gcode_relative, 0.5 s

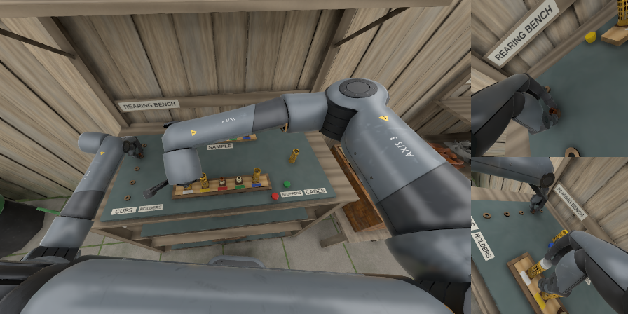R 383 201 142, 0 1 -100, 83 55 1, 38, tips 16 20 124, 26 74 125, 6 74 125, -13 40 63. L 556 486 37, 0 0 -100, -99 -17 0, 0, tips 16 -34 123, 24 -57 124, 6 -44 71, -13 -40 63. Base. Head 3 53. Camera 124 4 621, 60 3 -80, 5 -100 0

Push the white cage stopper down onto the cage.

T1 G91 G1 X0.4 Y-2.4 Z-21.3 A-0.3 B-0.1 C4.3 S38.0
T1 M100 (middle) 0.0 1.1 0.0
T1 M100 (ring) 0.1 -0.2 1.0
T2 M100 (index) -0.5 1.1 -0.1
T2 M100 (middle) 0.0 -0.1 -4.2
T2 M100 (ring) -0.1 0.0 -4.2
